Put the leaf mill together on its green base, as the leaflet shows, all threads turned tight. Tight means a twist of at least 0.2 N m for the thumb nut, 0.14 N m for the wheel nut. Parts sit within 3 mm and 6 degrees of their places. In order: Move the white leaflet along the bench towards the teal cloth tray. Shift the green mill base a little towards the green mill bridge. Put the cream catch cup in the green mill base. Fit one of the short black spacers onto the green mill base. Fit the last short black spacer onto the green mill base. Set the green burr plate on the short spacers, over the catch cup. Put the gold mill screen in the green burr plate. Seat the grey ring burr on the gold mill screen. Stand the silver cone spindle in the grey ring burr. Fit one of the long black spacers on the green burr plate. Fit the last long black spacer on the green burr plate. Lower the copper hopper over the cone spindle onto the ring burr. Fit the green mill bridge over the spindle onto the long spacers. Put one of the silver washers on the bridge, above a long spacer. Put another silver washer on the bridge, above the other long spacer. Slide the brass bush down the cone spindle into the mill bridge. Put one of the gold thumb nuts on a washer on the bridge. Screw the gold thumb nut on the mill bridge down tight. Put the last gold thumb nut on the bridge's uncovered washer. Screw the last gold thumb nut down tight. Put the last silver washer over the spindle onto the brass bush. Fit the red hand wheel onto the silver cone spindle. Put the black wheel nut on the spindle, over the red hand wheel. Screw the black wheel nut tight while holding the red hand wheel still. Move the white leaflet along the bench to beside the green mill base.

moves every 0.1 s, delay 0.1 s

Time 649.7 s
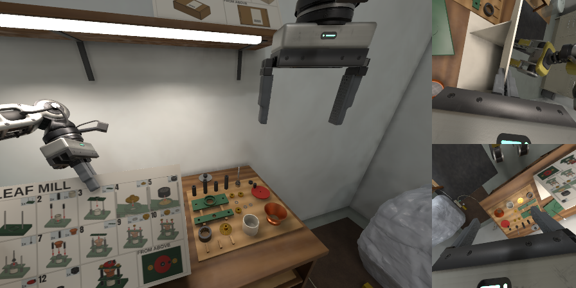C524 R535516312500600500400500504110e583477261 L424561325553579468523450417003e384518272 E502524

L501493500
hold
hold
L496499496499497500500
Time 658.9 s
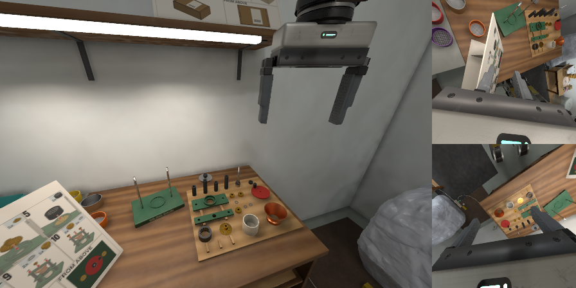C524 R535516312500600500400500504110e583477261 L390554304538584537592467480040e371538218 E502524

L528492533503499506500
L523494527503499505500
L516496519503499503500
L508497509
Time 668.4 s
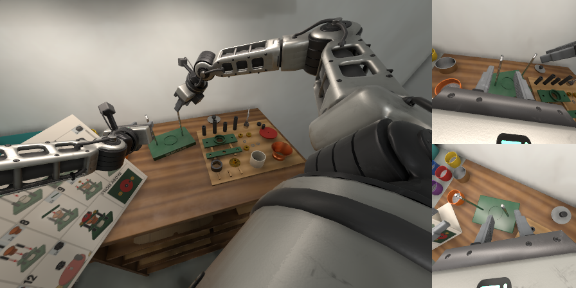C544 R464576384448579534555500584044e559518341 L436578358488534593599500513044e411522251 E456544

L496507510498494500500
L499503503
hold
L499500500
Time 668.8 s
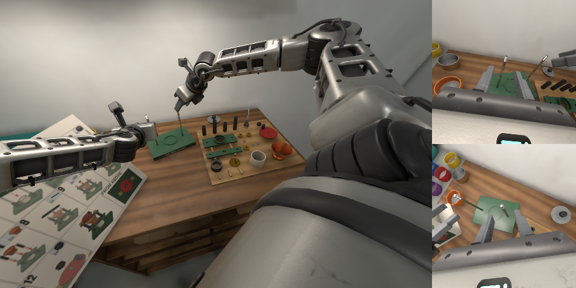C544 R464576385448579534555500583044e559518341 L434581362482537591598500520044e418524256 E456544

R500501500
R497505502 L499502505
R494511504 L498504511e505511504
R490517506 L496508518e508519506
R487520508e491502502 L496510522e512524507
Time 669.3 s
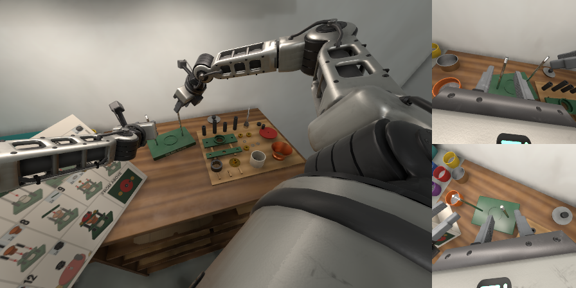C544 R463578386448579534555500583044e557518342 L434582365482537591598500520044e419526257 E456544

R487519508e481504505 L496509520e512524506
R490516506 L497507516e512521506
R494510504 L498504511e509515504
R496505502 L499502506e505509502
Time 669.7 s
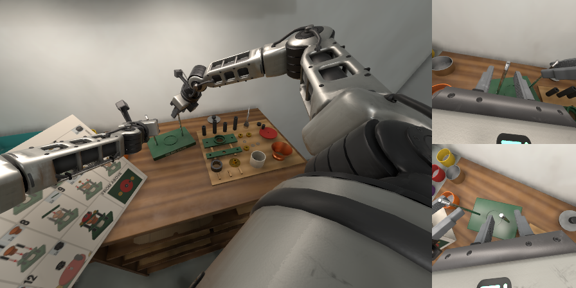C544 R458587389449579534555500584044e549520344 L432586373482537591598500520044e424536260 E456544

R498502501 L499501503e502506500
L500501501e501502500
hold
hold
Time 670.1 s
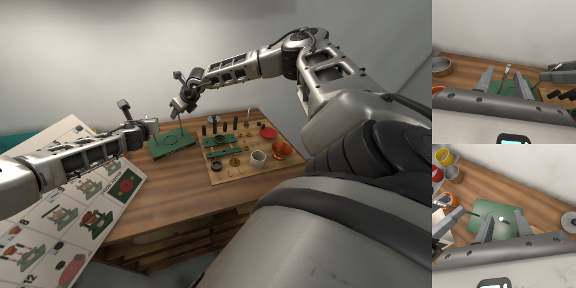C544 R457588389448579534555500584044e548521344 L431586375482537591598500520044e426539260 E456544

hold
R500500500500501500460 L500500500500500499460
R500500500500501500460 L500500500500500500460
R500500500500500500465 L500500500500500500471
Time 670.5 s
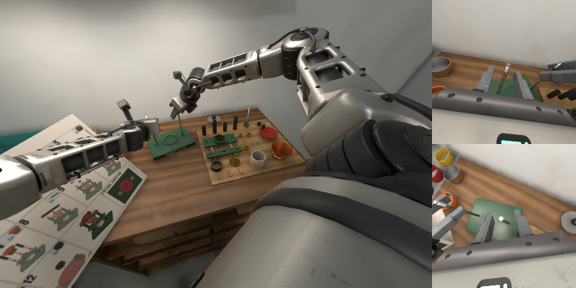C544 R457588389449579534556500583035e548521344 L432586375482537591598500520029e426539260 E456544

L499500500
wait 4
R500499500 L499499500
R500496500 L499497500
R500493500 L499493500
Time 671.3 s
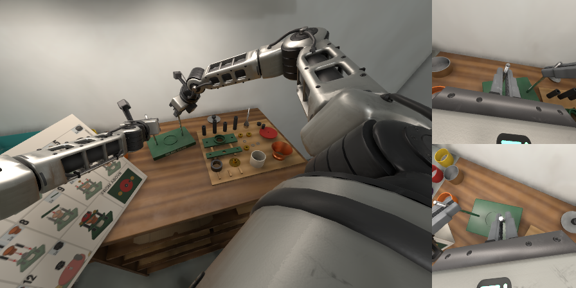C544 R457588389449579534556500583007e548521344 L432586375482537591598500519008e426538260 E456544

R500488500 L499488500
R500484500 L499484500
R500481499 L499482499
R500481499 L499481498
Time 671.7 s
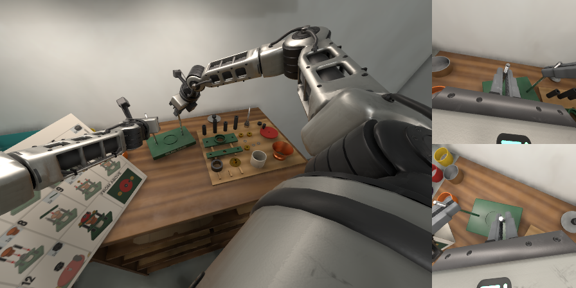C544 R458587388450580533556501583008e549520343 L432585374483540590598499519008e426536259 E456544

hold
L499482498
R500488499
hold
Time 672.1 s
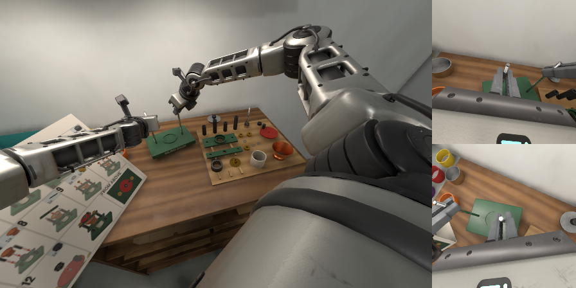C544 R457586388449580532555501583008e549520343 L432584374482540590598500519008e425535259 E456544

R503489497502501500500 L501486496503501500500
R505490493502503500500 L502487495502502500500
R508491488502505500500 L504487492502505500500
R510490483502507500500e512500498 L506487489503507500500
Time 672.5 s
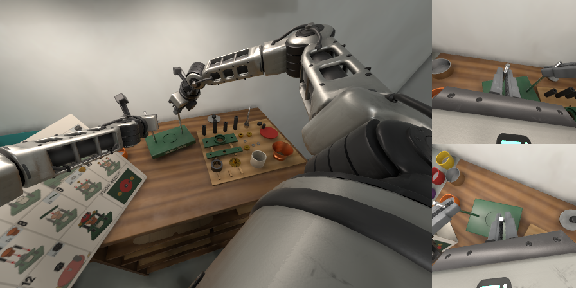C544 R458585387450579535558501581008e550519342 L433583374485540591599500517008e424534258 E456544

R513486479501508500500e516501497 L507487488502508500500
R514486478501509500500 L508487488502509500500
R513487480502508501500 L507487488503508500500
R511490481501508501500 L506489489503508500500
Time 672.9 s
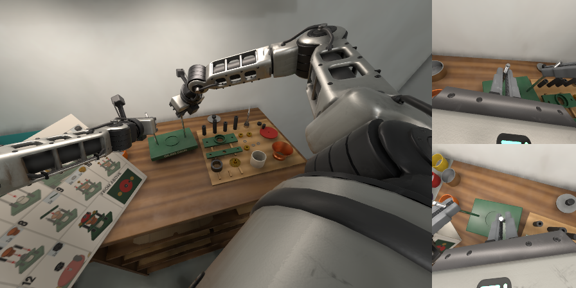C544 R463584380456580541568500573008e555520342 L436582370497539592600500503008e418532255 E456544

R510492483501507501500 L506492490502507500500
R508493486501505501500 L505493492502505500500
R506495491501503501500 L503495494
R503498494 L501498496502501500500
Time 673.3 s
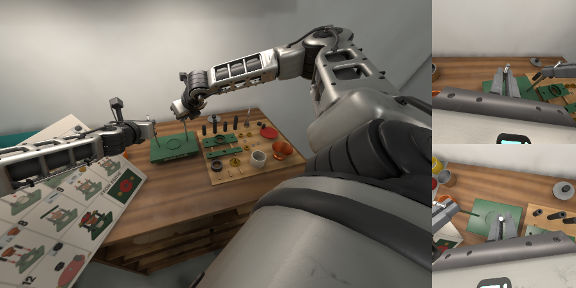C544 R466584374460579545575500566008e558520341 L439583367506539592600500493008e414532253 E456544

R502500496 L500500497
R501500497 L499500497
R501498497 L499498497
R502496497 L499496497
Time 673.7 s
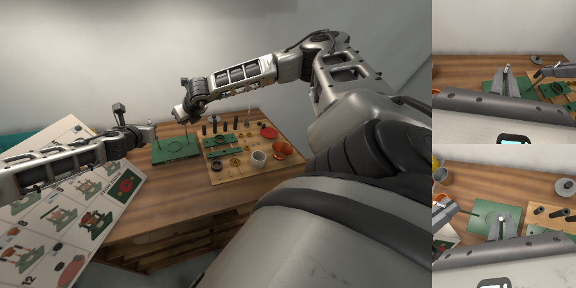C544 R467588374460579546575500566008e557522341 L439586367507539592600500493008e414536252 E456544

R502497497 L500496497
hold
R501501498500500500532 L500501499501499500532
hold
hold
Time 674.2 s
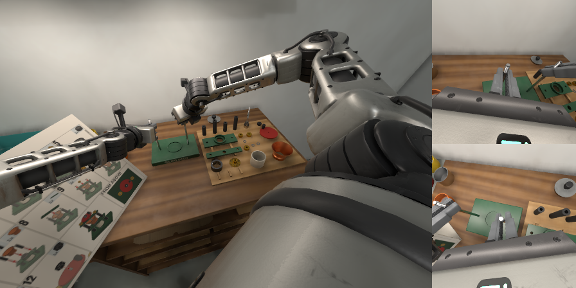C544 R466588375460579546575500566010e557522342 L438586367506538592600500493013e414537253 E456544

R502504499500500500500
hold
hold
hold
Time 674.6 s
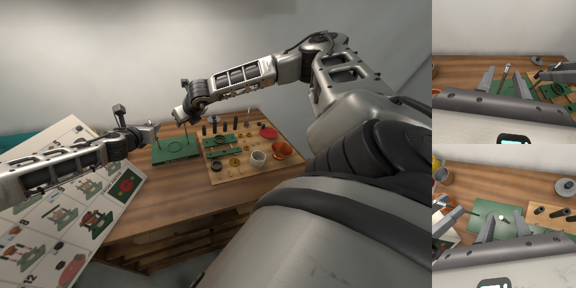C544 R466588374459579546575500566040e557522342 L438586367506538592600500493040e414538253 E456544

hold
hold
R503494497 L500497492
R507486493 L499493483
R510477489e513493495 L500488473501500500500
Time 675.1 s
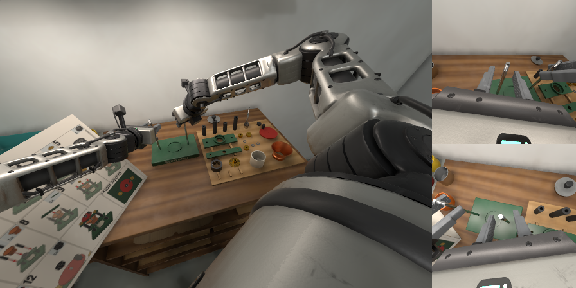C544 R467588374459579546575500566040e558522342 L438586366506538592600500493040e413538252 E456544

R512473487e517491493 L502485465502501500540
R514476489499501499500 L506481459505501499540
R518485492497504497536 L510478456506501499540
R530500493493507495500 L512477455507502499526
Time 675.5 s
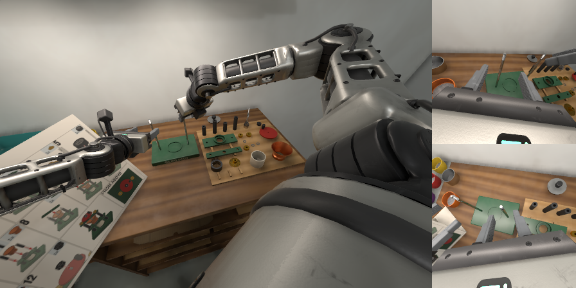C544 R472577369460579546576500565040e565520339 L439580351507534594600500493080e401535242 E456544

R542515490491508493500 L513477455508502500500
R547523488490509492500 L513477454508502500500
R548524488489510492500 L513477455507501499500
R548523488489510493500 L510481464506501499500
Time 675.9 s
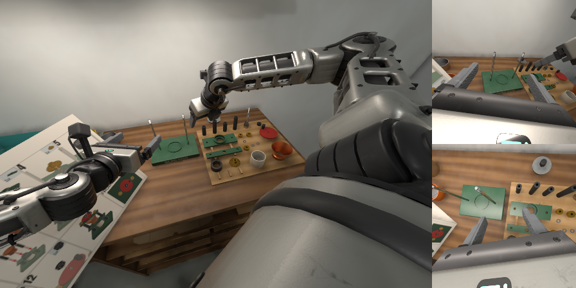C544 R491583364475589539584500554076e578525334 L445569328509523597600500490106e390536224 E456544

R547522487489510494500 L508487475505501499500
R547522487488510494500 L504494487
R547522487488510494500
R547522488488510495500 L501500500
